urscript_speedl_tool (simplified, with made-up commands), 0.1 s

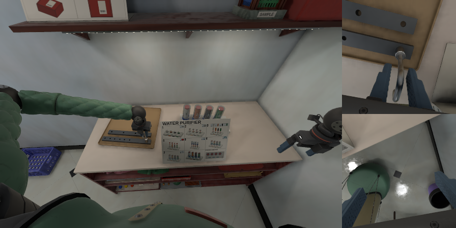R 539 499 237, 0 100 0, 99 0 -12, 110. L -182 696 451, 0 100 0, 100 0 -8, 25. Base. Head 7 47. Camera 815, 0 74 68, 100 0 0

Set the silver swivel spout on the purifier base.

right: speedl(in_tool([0.000, 0.000, 0.000, 0.00, 0.00, 0.00]), a=5)
right: rq_move(0)
left: speedl(in_tool([0.000, 0.004, 0.108, 0.00, 0.00, 0.00]), a=5)
left: rq_move(196)
set_base([0.000, 0.000, 0.00])
set_head([0.00, 0.00])
